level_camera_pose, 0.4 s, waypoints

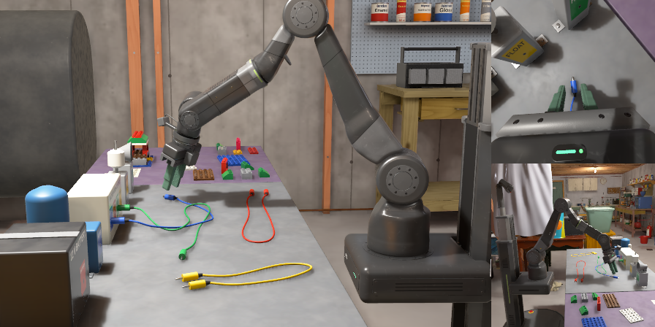R -201 382 1610, -32 93 19, 50 0 86, 30. Base. Camera 1189, 0 20 98, 100 1 0
R450595653468593519550500586030 B500500500

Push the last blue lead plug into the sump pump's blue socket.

R449603653467593517546500589030
